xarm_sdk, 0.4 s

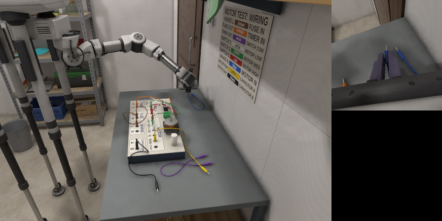R 881 138 64, 17 78 -61, 98 -18 5, 9. Base. Camera 595 -1120 636, 9 86 -50, 99 -11 -1
arm.set_servo_cartesian([880.6, 138.1, 63.8, 175.5, -52.5, 83.0])
arm.set_gripper_position(71)
base.move(0.0, 0.0, 0.0)

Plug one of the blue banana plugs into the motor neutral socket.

arm.set_servo_cartesian([872.2, 98.3, 154.2, 156.6, -42.4, 103.5])
arm.set_gripper_position(0)
base.move(-0.1, -0.2, 0.0)
